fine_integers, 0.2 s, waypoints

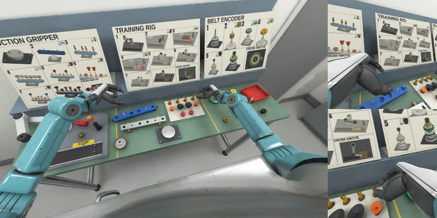R 541 -343 58, 38 64 -67, 86 -51 0, 7, tips 16 31 123, 16 61 124, 6 44 73. L 522 73 178, 4 -73 -68, -100 0 -6, 31, tips 15 -15 125, 15 -79 126, 6 -43 74. Base. Head -14 54. Camera 106 -18 615, 56 -14 -81, -25 -97 0
54117,-34340,5824,-22153,-12635,-9923,669,1592,3067,12299,1621,6109,12359,606,4364,7322,52242,7340,17850,17335,-17717,8200,3088,1525,-1521,12467,1535,-7881,12558,586,-4337,7422,0,0,0,-2502,9499

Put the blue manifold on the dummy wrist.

54095,-34348,5829,-22151,-12628,-9919,729,1524,2864,12363,1568,6325,12465,630,4365,7358,52677,6985,12799,18248,-17415,7732,3107,1527,-1512,12466,1535,-7900,12559,583,-4412,7435,-24,15,2,-2508,9495
